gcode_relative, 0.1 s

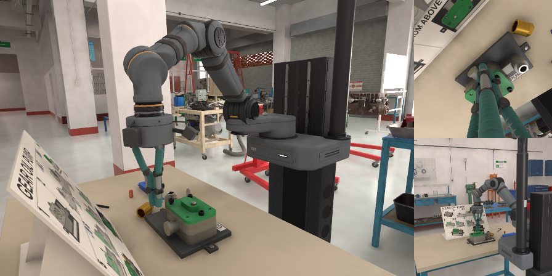R 606 100 890, -1 0 -100, 1 -100 0, 3. Base. Camera 816 610 1139, -56 -80 -19, -81 58 -3

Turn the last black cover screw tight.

G91 G1 X-5.8 Y1.1 Z-2.2 A0.0 B0.0 C0.0 S0.0
